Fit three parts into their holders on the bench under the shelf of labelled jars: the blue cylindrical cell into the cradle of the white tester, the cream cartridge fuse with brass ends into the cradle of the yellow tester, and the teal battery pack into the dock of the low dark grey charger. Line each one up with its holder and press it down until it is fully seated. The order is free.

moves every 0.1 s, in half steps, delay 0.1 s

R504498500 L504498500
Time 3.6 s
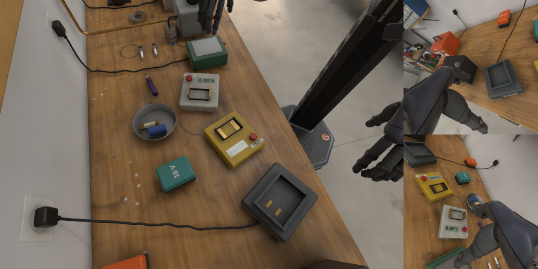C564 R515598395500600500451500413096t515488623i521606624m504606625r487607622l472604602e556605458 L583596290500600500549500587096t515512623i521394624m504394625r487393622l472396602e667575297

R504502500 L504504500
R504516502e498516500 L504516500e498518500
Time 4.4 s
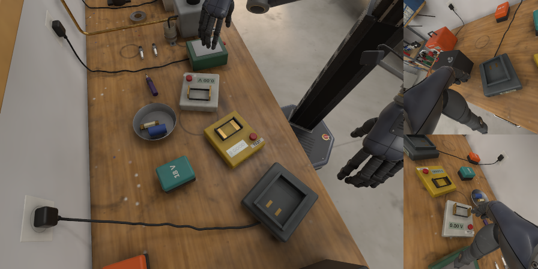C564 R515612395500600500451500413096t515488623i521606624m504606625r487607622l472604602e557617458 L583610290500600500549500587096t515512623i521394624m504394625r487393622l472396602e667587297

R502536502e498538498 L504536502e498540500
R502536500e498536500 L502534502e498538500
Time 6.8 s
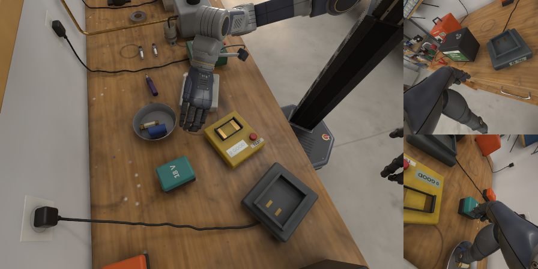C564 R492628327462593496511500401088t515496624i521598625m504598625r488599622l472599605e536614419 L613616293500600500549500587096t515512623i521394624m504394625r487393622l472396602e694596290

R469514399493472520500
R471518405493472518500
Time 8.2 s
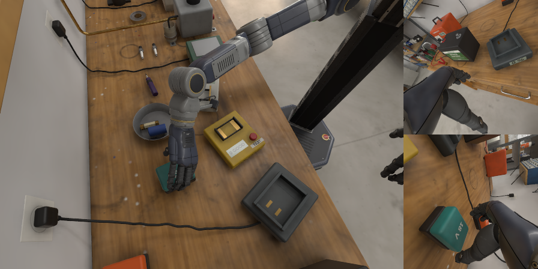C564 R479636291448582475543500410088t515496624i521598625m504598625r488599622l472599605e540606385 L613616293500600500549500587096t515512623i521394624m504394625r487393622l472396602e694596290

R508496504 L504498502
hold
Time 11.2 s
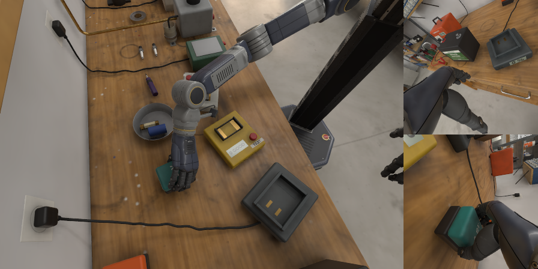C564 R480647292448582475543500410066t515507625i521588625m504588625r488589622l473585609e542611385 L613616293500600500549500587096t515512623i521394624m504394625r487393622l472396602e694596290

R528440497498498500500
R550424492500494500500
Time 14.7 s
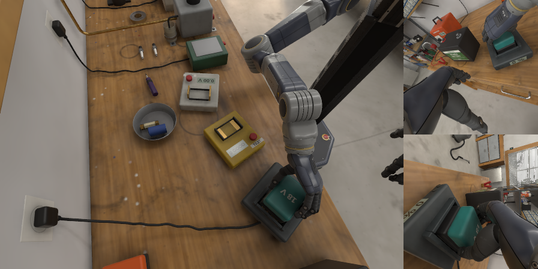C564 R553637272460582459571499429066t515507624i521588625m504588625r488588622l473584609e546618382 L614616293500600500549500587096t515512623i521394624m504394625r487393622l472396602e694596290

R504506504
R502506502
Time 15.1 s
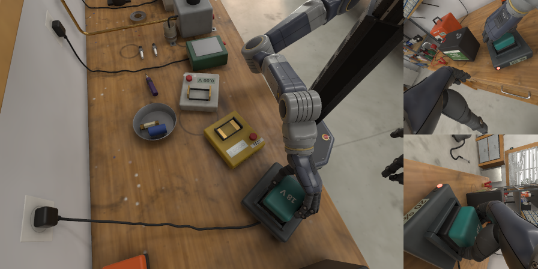C564 R553637272460582459571499429066t514507624i521588625m504588625r488589622l473584609e546619382 L614616293500600500549500587096t515512623i521394624m504394625r487393622l472396602e694596290

R500504502t501519499i500489500m500494500r500497500
R500498502t500501500i500500501m500499500r500499500
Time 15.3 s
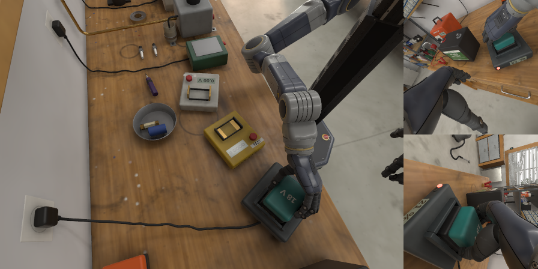C564 R553637272460582459571499429066t514507624i521588625m504588625r488589622l473584609e547619382 L614616293500600500549500587096t515512623i521394624m504394625r487393622l472396602e694596290

Rt500499500i500502500m500502500r500502500l500502500
R500498502t500498500i500503500m500503500r500503500l500503500
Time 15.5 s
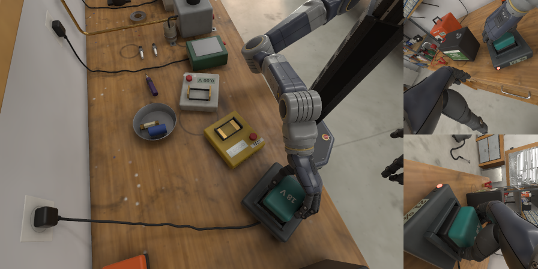C564 R553637272460582459571499429069t514505624i521589626m504589625r488589622l473584609e546619382 L614616293500600500549500587096t515512623i521394624m504394625r487393622l472396602e694596290

Rt500497500i500503500m500504500r500504500l501502500
R502494502t500491499i500507500m500507500r500508500l500508498
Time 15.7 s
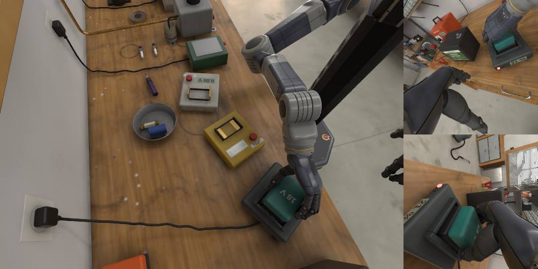C564 R553637272460582459571499429072t514504624i521591626m504591625r488591622l473587609e546619382 L614616293500600500549500587096t515512623i521394624m504394625r487393622l472396602e694596290

R502488502t500486499i500513499m500513500r500514500l500512496
R502480502t501489500i500507500m500509500r500509500
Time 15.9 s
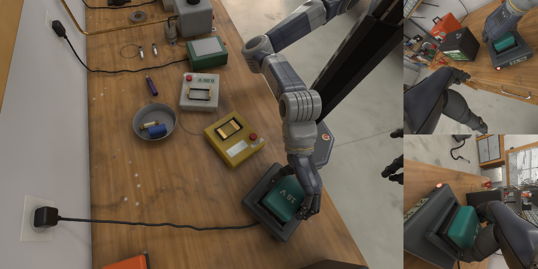C564 R553636272460582459571499429081t514499624i521595626m503595625r488596622l473591608e546619382 L614616293500600500549500587096t515512623i521394624m504394625r487393622l472396602e694596290

R502470504t501495500i500504500m500504500r500503500
R498460506l500503499
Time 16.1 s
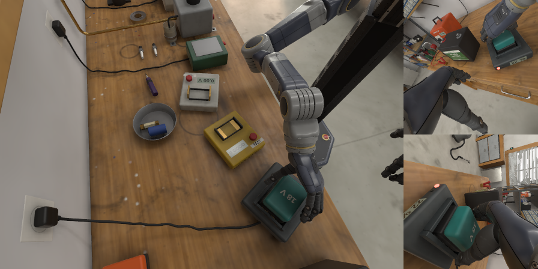C564 R553634272460582459571499429096t514490624i521602625m503602625r488603622l473598605e546618381 L614616293500600500549500587096t515512623i521394624m504394625r487393622l472396602e694596290

R486456514500502498500t500502501e488472502
R471460523502506498500l500502499
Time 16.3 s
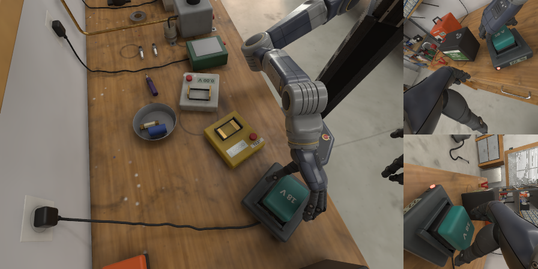C564 R552629273460582459571499429095t515491624i521602626m503602625r488602622l472600605e546616381 L614616293500600500549500587096t515512623i521394624m504394625r487393622l472396602e694596290

R457468533502508498500
R447474538502510496500
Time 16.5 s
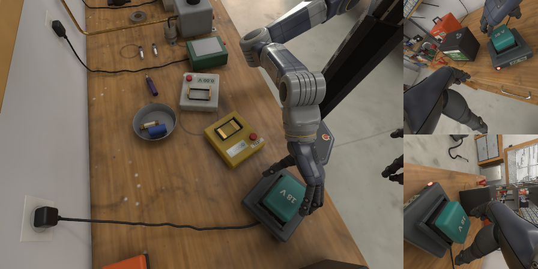C564 R548625276460583461569499427095t515492624i521602626m503602625r488602622l473600605e544613382 L614616293500600500549500587096t515512623i521394624m504394625r487393622l472396602e694596290

R445478538502510494500
R453482534502508496500
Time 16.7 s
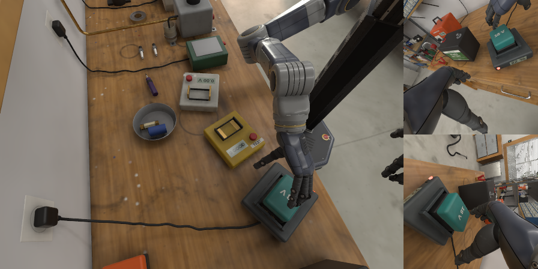C564 R542623280460584463566499425095t515492624i521602626m503602625r488602622l473600605e542612385 L614616293500600500549500587096t515512623i521394624m504394625r487393622l472396602e694596290

R465486527502506498500
R479490517500504498500
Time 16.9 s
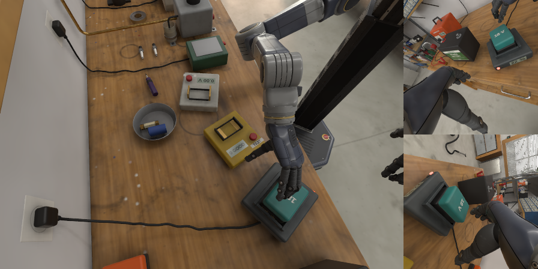C564 R537621283460585465564498423095t515492624i521602626m503602625r488602622l473600605e541611388 L613616293500600500549500587096t515512623i521394624m504394625r487393622l472396602e694596290

R492494508
hold
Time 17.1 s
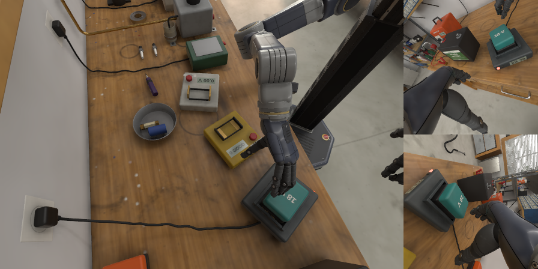C564 R535620285460585465563497422095t515492624i521602626m503602625r488602622l473600605e540611389 L614616293500600500549500587096t515512623i521394624m504394625r487393622l472396602e694596290

hold
hold
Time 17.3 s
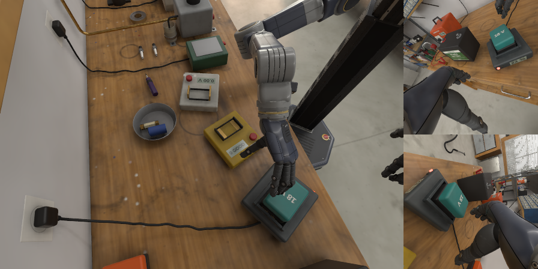C564 R535620285460585465563497422095t515492624i521602626m503602625r488602622l473600605e540611389 L614616293500600500549500587096t515512623i521394624m504394625r487393622l472396602e694596290

hold
hold
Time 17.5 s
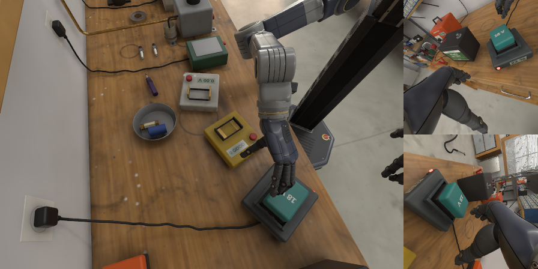C564 R535620285460585465563498422095t515492624i521602626m503602625r488602622l473600605e540611389 L614616293500600500549500587096t515512623i521394624m504394625r487393622l472396602e694596290

Ri499500500m500493500r500498500
Rt500498499i497502499m501471494r500480499l500494503
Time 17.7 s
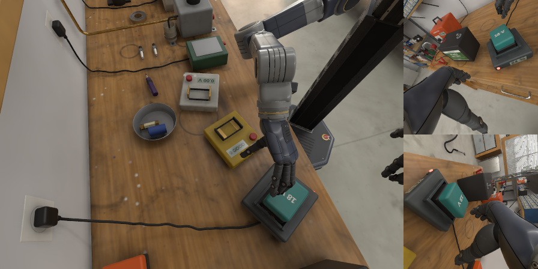C564 R535620285460585465563498422094t515492624i521602626m503602625r488602622l473600605e540611389 L614616293500600500549500587096t515512623i521394624m504394625r487393622l472396602e694596290

Rt500497499i495503498m502449472r501450483l502467503
Rt500496499i495504498m502452457r502443459l506442483
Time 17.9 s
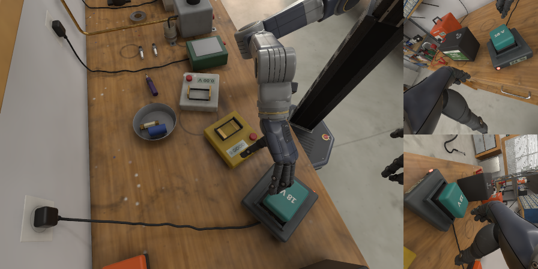C564 R535620285460585465563498422086t515492624i519602625m504583623r488590622l473596607e540611389 L614616293500600500549500587096t515512623i521394624m504394625r487393622l472396602e694596290

Rm504472460r502461448l506449458
Rm502493477r502487461l503474453
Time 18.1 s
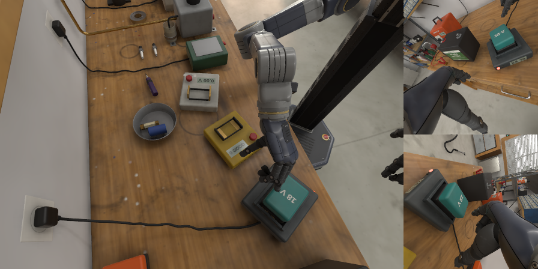C564 R535620285460585465563498422071t515489623i516602625m506547592r489545594l477552600e540611389 L614616293500600500549500587096t515512623i521394624m504394625r487393622l472396602e694596290

Ri500503499m500498490l501496471
Rm500499495
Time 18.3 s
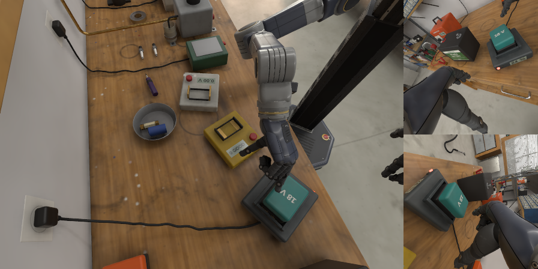C564 R535620285460585465563498422071t515488623i515603624m506544578r490540569l478538566e540611389 L614616293500600500549500587096t515512623i521394624m504394625r487393622l472396602e694596290

R500500504t501504501i500496501m500499497l500500497
R490502510500502500500t501511501i500488501
